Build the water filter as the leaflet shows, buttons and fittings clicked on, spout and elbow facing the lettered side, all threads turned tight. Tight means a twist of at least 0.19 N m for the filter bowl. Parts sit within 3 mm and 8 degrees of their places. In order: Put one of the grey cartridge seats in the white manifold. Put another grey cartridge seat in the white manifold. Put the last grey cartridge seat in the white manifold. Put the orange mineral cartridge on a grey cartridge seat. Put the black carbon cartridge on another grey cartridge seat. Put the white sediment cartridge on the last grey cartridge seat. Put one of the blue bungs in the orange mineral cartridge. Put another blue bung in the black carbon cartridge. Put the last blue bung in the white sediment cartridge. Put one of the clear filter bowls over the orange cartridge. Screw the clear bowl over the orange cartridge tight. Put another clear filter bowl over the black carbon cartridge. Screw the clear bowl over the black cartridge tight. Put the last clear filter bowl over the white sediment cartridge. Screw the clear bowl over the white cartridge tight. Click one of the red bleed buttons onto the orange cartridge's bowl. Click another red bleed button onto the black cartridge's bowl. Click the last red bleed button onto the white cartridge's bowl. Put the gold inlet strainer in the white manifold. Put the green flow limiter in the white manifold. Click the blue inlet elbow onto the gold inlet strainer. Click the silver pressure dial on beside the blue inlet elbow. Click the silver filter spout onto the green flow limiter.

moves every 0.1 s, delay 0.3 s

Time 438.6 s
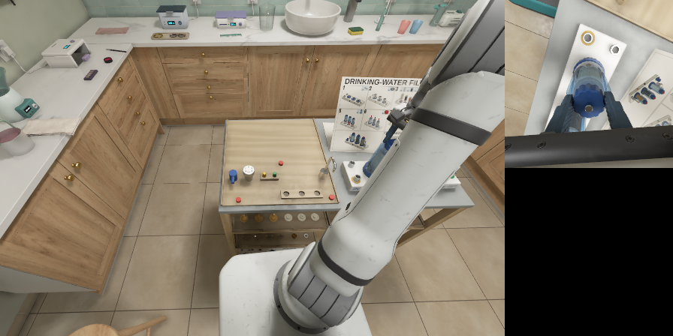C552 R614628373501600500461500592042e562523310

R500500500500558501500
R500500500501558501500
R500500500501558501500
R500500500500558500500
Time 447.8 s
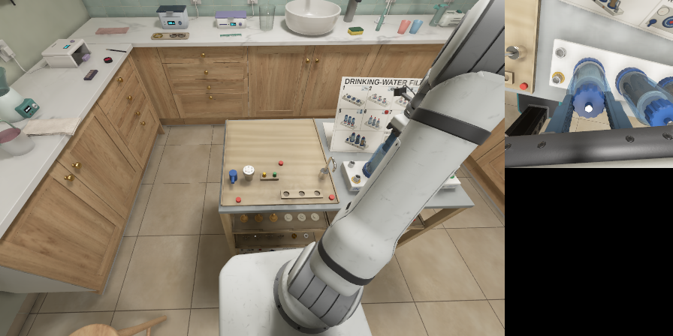C552 R614629373500600500597500524042e563523311

R500500500500518500500
hold
hold
R500500500500500500511
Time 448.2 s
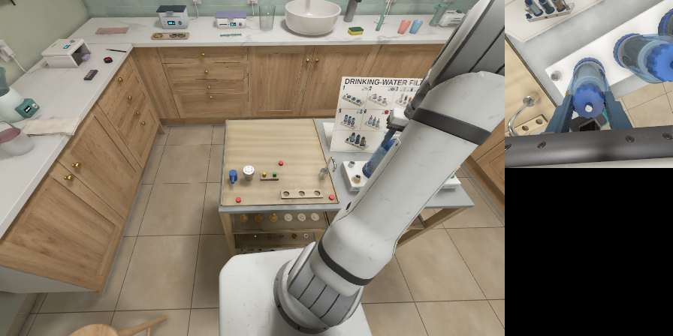C552 R614629373500600500591500459042e563523311

hold
hold
hold
R500500500500497500500
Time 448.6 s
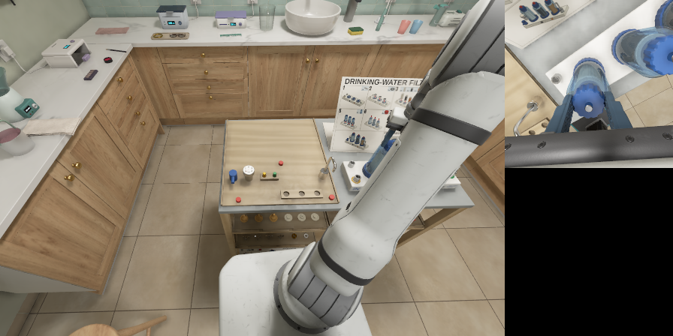C552 R614629373500600500589500454043e563523311

R500500500500483500500
R500500500500467500500
R500499500500453500500
R500499500500446500500
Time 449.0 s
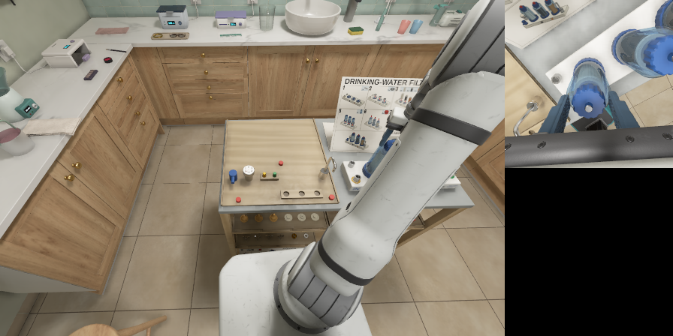C552 R614629373500600500590500456053e563523311

R500500500501443500500
R500500500501442500500
R500500500500442500500
R500500500500442500500
